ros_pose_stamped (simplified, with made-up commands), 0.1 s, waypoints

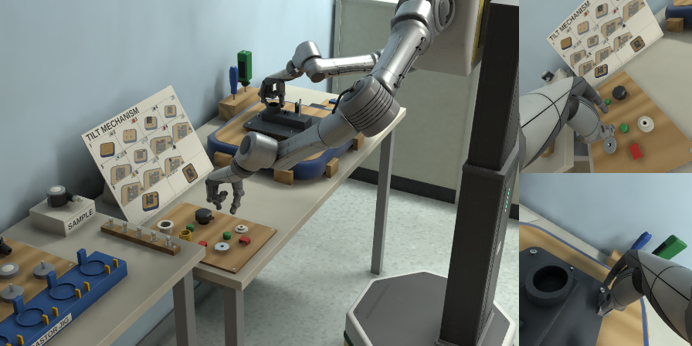R 673 -102 90, 5 12 -99, 100 0 5, 7, tips 17 34 122, 18 68 124, 7 46 77, -11 43 69. L 447 574 100, 0 0 -100, -100 -1 0, 15, tips 15 -29 134, 16 -72 135, 7 -47 80, -11 -43 71. Base. Camera -458 1999 1116, 43 -77 -48, -87 -49 0
right_pose: {position: {x: 0.6727, y: -0.1023, z: 0.0899}, orientation: {x: -0.703, y: -0.708, z: -0.062, w: 0.026}}
right_gripper: {position: 0.0066}
right_thumb: {thumb_x: 0.0170, thumb_y: 0.0343, thumb_z: 0.1224}
right_index: {index_x: 0.0183, index_y: 0.0677, index_z: 0.1240}
right_middle: {middle_x: 0.0071, middle_y: 0.0464, middle_z: 0.0775}
right_ring: {ring_x: -0.0105, ring_y: 0.0435, ring_z: 0.0694}
left_pose: {position: {x: 0.4468, y: 0.5738, z: 0.1000}, orientation: {x: 0.709, y: -0.705, z: -0.001, w: 0.001}}
left_gripper: {position: 0.0146}
left_thumb: {thumb_x: 0.0150, thumb_y: -0.0288, thumb_z: 0.1338}
left_index: {index_x: 0.0163, index_y: -0.0721, index_z: 0.1352}
left_middle: {middle_x: 0.0068, middle_y: -0.0472, middle_z: 0.0804}
left_ring: {ring_x: -0.0106, ring_y: -0.0431, ring_z: 0.0714}
base: {forward: 0.0000, left: 0.0000, turn_left: 0.000}

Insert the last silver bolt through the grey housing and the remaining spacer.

right_pose: {position: {x: 0.6722, y: -0.1020, z: 0.0908}, orientation: {x: -0.703, y: -0.708, z: -0.061, w: 0.026}}
right_gripper: {position: 0.0074}
right_thumb: {thumb_x: 0.0170, thumb_y: 0.0334, thumb_z: 0.1224}
right_index: {index_x: 0.0182, index_y: 0.0682, index_z: 0.1240}
right_middle: {middle_x: 0.0071, middle_y: 0.0463, middle_z: 0.0788}
right_ring: {ring_x: -0.0106, ring_y: 0.0436, ring_z: 0.0695}
left_pose: {position: {x: 0.4467, y: 0.5734, z: 0.1002}, orientation: {x: 0.709, y: -0.705, z: 0.002, w: -0.001}}
left_gripper: {position: 0.0149}
left_thumb: {thumb_x: 0.0145, thumb_y: -0.0289, thumb_z: 0.1337}
left_index: {index_x: 0.0167, index_y: -0.0724, index_z: 0.1353}
left_middle: {middle_x: 0.0060, middle_y: -0.0473, middle_z: 0.0802}
left_ring: {ring_x: -0.0111, ring_y: -0.0431, ring_z: 0.0718}
base: {forward: 0.0000, left: -0.0001, turn_left: 0.000}
